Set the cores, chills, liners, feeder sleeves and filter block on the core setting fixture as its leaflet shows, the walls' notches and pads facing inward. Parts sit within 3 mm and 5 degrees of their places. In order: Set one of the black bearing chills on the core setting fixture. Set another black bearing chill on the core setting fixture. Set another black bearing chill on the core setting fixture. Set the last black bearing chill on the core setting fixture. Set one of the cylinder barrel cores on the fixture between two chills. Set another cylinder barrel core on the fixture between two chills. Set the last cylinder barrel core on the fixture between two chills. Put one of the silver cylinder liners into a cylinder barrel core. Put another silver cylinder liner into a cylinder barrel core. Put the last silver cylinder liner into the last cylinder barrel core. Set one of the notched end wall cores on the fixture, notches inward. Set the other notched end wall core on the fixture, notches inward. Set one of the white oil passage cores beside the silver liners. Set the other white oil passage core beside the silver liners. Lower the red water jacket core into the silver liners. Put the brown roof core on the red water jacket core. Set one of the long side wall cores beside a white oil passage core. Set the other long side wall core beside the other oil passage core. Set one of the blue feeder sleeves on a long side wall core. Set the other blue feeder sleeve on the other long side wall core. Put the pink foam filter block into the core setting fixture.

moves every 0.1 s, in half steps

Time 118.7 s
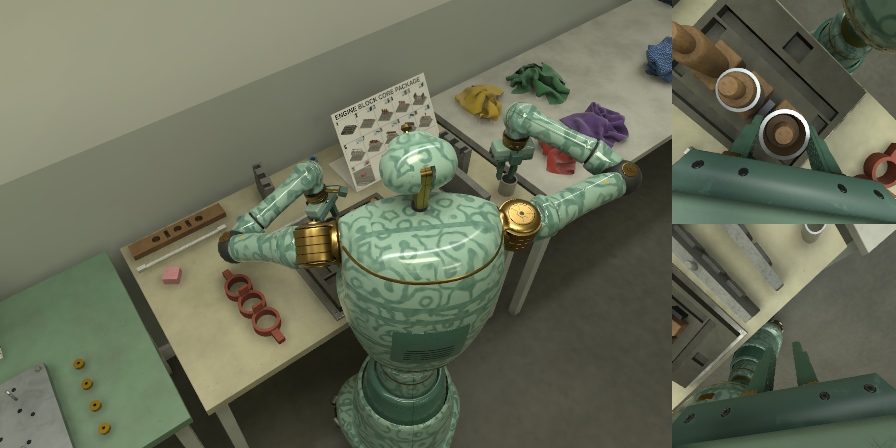C549 R618778534498600501600502510025e675741491 L491817518531594485456500410057e423785479

L500536500
L500528500
L500520498
L500510498
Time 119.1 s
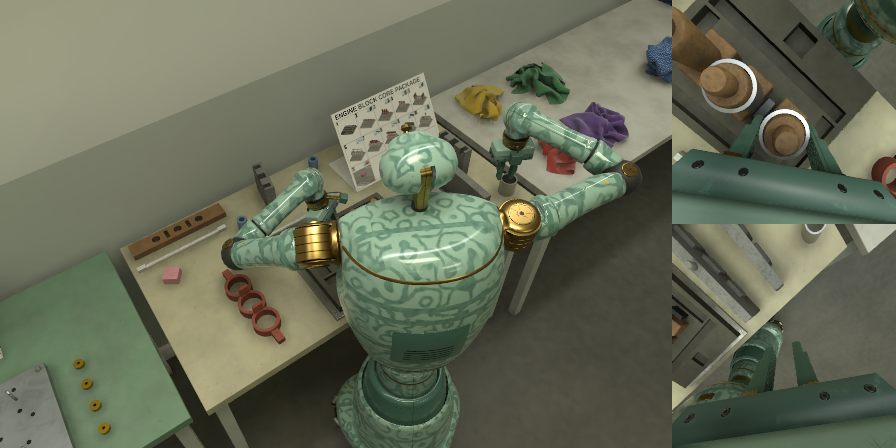C549 R618778534498600501600502509025e675741491 L491822518531594485456500410057e425790476

hold
hold
L500504498500500500514
L500504498502500500509
hold
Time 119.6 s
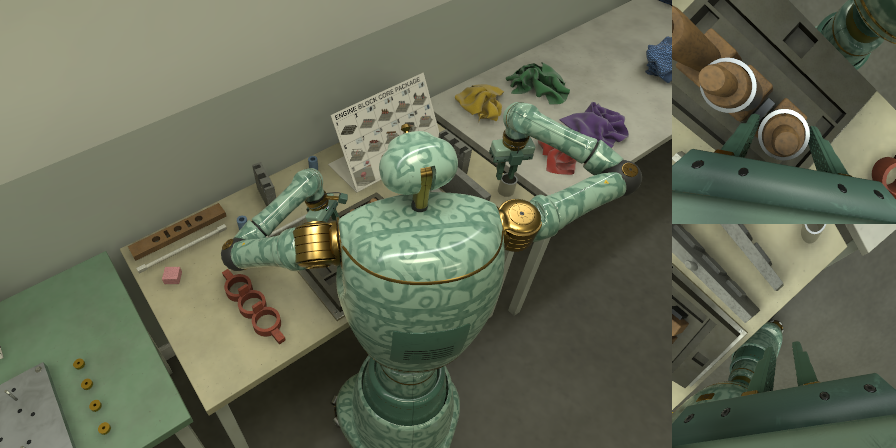C549 R618778534498600501600502509025e675741491 L491823518531594485456500410067e425790476

hold
R502498502 L500494500
R508496517502496502500 L500480500
R517496536504490503540 L500462500
